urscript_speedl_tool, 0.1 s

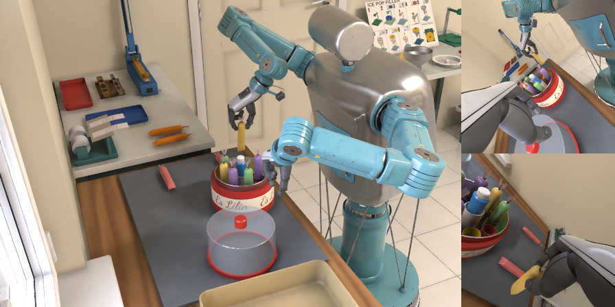R 0 755 1445, -3 99 16, -98 0 -19, 11, tips 15 27 124, 15 63 125, 6 43 69. L 83 717 1041, 0 100 0, 44 0 -90, 16, tips 15 -25 125, 15 -69 125, 7 -43 74. Base. Camera 928, -2 51 86, 100 4 0

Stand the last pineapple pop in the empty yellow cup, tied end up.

speedl(in_tool([0.161, 0.008, -0.167, 0.00, 0.72, -0.08]), a=5) # right
rq_move(255) # right
set_thumb([0.000, 0.000, 0.000]) # right
set_index([0.000, 0.000, 0.000]) # right
set_middle([0.000, 0.000, 0.000]) # right
speedl(in_tool([0.000, 0.000, 0.000, 0.00, 0.00, 0.00]), a=5) # left
rq_move(212) # left
set_thumb([0.000, 0.000, 0.000]) # left
set_index([0.000, 0.000, 0.000]) # left
set_middle([0.000, 0.000, 0.000]) # left
set_base([0.000, 0.000, 0.00])
